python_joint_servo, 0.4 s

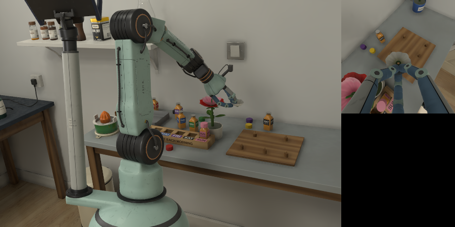R joints 19 -9 125 132 -32 23, 373 -240 202, 30 -57 -76, -94 -4 -34, 0, tips 0 -5 147, 7 5 147, -9 6 147. Torso joints 149. Base. Camera -973 -440 702, 88 31 -37, 30 -95 -7
arm.servo_j([0.324, -0.166, 2.181, 2.302, -0.566, 0.407])
arm.gripper.move(0.000)
arm.move_thumb(0.000, -0.005, 0.147)
arm.move_index(0.007, 0.005, 0.147)
arm.move_middle(-0.009, 0.006, 0.147)
torso.move(0.149)
base.move(0.000, 0.000, 0.000)

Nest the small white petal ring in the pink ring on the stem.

arm.servo_j([0.128, -0.211, 2.130, 2.337, -0.614, 0.309])
arm.move_thumb(0.000, 0.000, 0.144)
arm.move_index(0.002, 0.001, 0.144)
arm.move_middle(-0.004, 0.002, 0.144)
